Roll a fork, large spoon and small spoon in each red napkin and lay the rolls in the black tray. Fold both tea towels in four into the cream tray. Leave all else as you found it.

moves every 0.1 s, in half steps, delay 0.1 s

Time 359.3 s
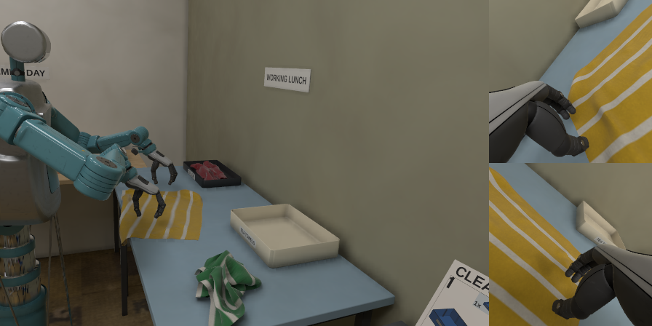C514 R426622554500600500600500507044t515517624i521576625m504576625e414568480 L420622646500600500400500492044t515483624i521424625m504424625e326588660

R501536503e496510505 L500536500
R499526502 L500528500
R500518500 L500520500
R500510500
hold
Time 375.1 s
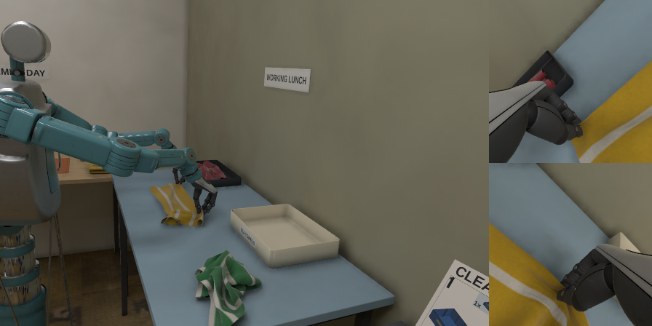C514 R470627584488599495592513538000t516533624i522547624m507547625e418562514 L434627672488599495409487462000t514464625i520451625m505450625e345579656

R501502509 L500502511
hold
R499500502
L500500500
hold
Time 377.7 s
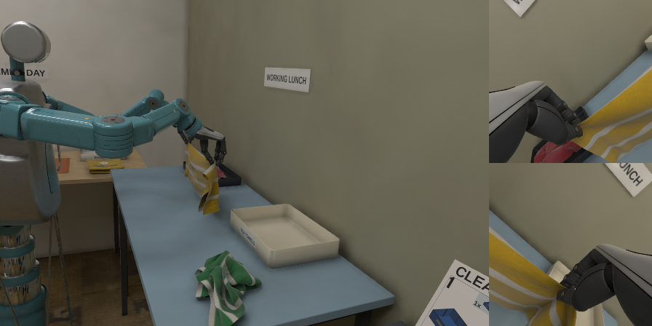C514 R482574566519598508590479537000t516533624i522546624m507547625e422542486 L446575653519598508410520462000t514464625i520451625m505450625e353568656

hold
hold
hold
hold
hold
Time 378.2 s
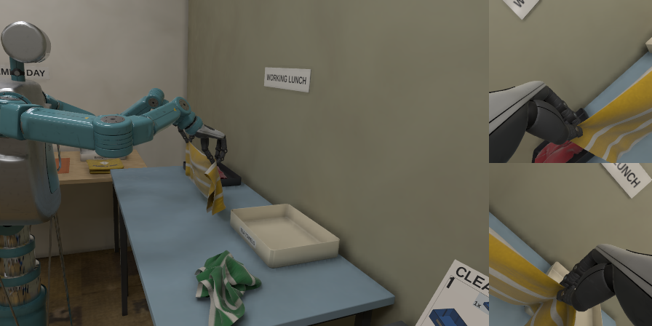C514 R482574566519598508590479537000t516533624i522546624m507547625e422542486 L446574653519598508410521462000t514464625i520451625m505450625e354568656

hold
hold
R498508499 L497508501
R496516498501500498500 L496516500501500498500
R492524499 L491524501502500496500
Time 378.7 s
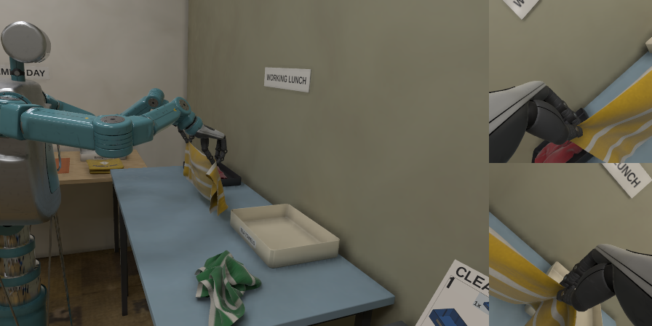C514 R482575566520598508590479537000t516533624i522546624m507547625e422543485 L446575653519598508410521462000t514464625i520451625m505450625e353569656

R488530497502500496500e496510488 L486530498502500496500
R480538496502500494500 L478538500502500496500
R471542497 L473542498502500496500
R464540498502500496500 L464540498502500496500
R458536496502500496500 L458534496502500496500
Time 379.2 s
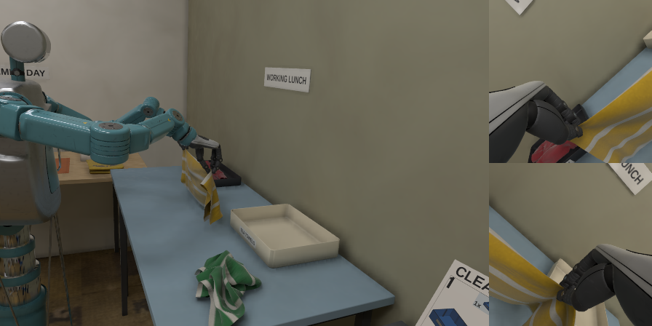C514 R478583565523597509590476537000t516533624i522546624m507547625e421546482 L442583653522597510411524462000t514464625i520451625m505450625e347575658

R454532496502500496500 L454532496502500496500
R454530496502500496500 L454530496502500496500
R456532497 L456530497e450520516
R456532497501500498500 L456532497501500498500
R456532497502500496500 L456534497502500496500
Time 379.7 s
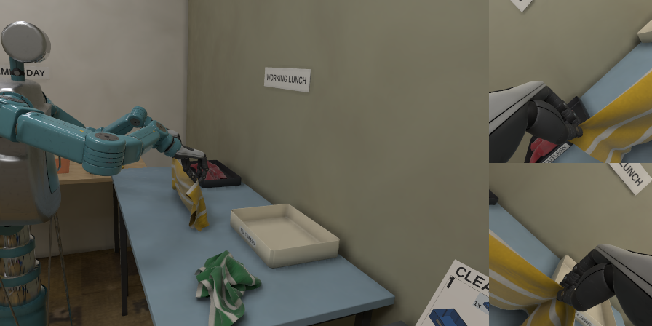C514 R467591564526596511589472536000t516533624i522546624m507547625e419552477 L430591652526596511412528463000t514464625i520451625m505450625e334583661

R456534497e493516491 L456534497
R458534498502500496500 L458534496502500496500
R458534498 L458534498
R458536498501500498500 L458536498501500498500
R458536498502500496500 L458536496502500496500
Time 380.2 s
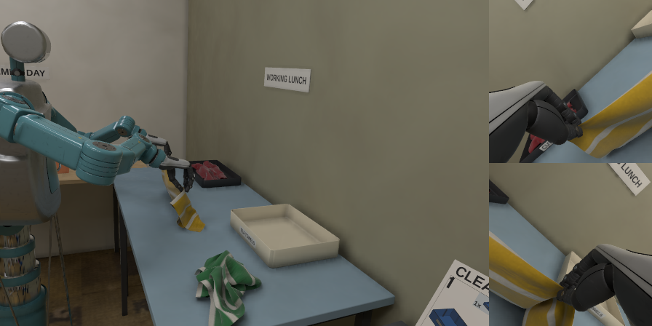C514 R455600564529595512588469536000t516533624i522546624m507547625e417558475 L419600651529595512413531463000t514464625i520451625m505450625e320588663

R460536499 L460536497
R460538497502500496500 L460538497501500498500
R460540497 L460538497501500498500
R461540499502500496500e491522501 L462540498502500496500
R462538498 L462540498502500496500
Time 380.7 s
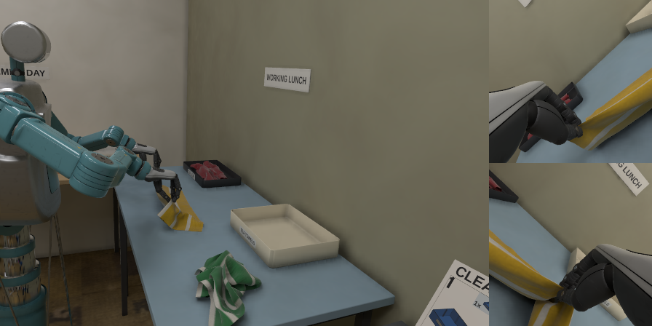C514 R445610563532594513587466536000t516533624i522546624m507547625e413565474 L408610650531594513413534463000t514464625i520451625m505450625e306591663

R462540498501500498500 L462540498502500496500
R462538498502500496500 L462538498
R460538499 L460538499502500496500
R457536500502500496500 L459536501e448492500
R456532502502500496500 L456532502502500496500e450488501
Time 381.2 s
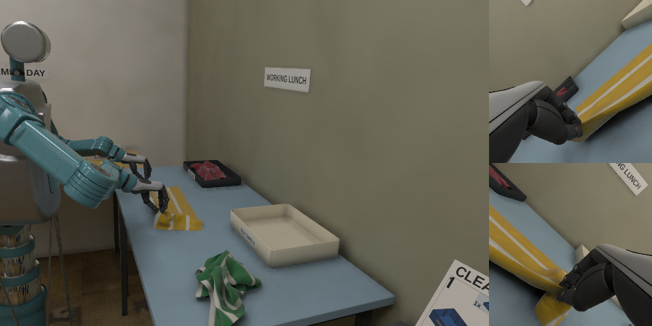C514 R435620562534593514586463535000t516533624i522546624m507547625e410572475 L398620650534593514415537464000t514464625i520451625m505450625e293591662

R462528502502500496500 L461526501502500496500
R468522504502500496500 L467522502502500496500
R475516503 L475516503
R482512501501500498500 L484512502501500498500
R491506501 L491506501
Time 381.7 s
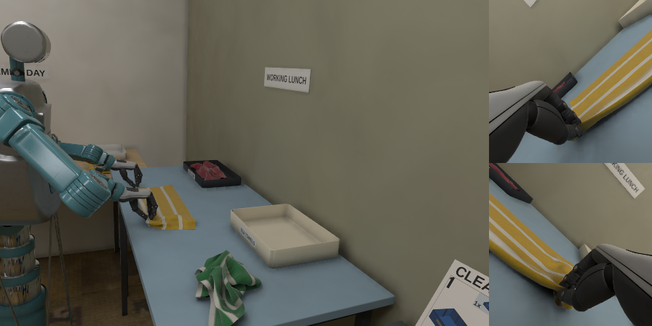C514 R425627563537591516585460534000t516533624i522546624m507547625e406579477 L388627650537592515416540464000t514464625i520451625m505450625e281589661

hold
L500500500
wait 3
Rt501519493i498493496m498497497 Lt503480492i500509496m499501498
Rt499501498i500512501m497513500 Lt501500498i501487502m499486501
Rt499486500i501529502m498527500 Lt501516499i500476501m499476501
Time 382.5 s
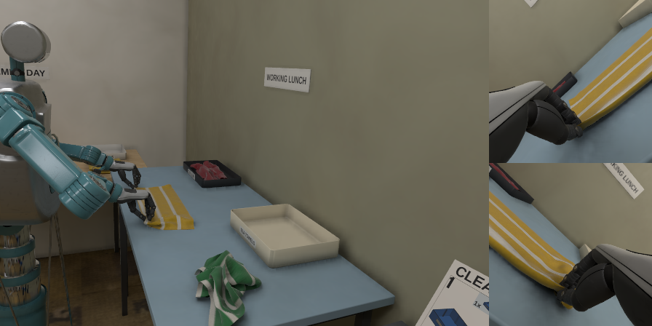C514 R424627563538591516585459534000t516533624i521547624m507547625e406580478 L388628650538591515416541464000t514464625i521451625m505449625e280589661

Rt499482501i500527501m498523501 Lt500521500i499473500m500478501
Ri500520499m499518500 Lt500519501i500481499m500485500
Rt500493500i499507499 Lt500508500i500492499m500494500
Rt500498500i500502500m500504500
hold
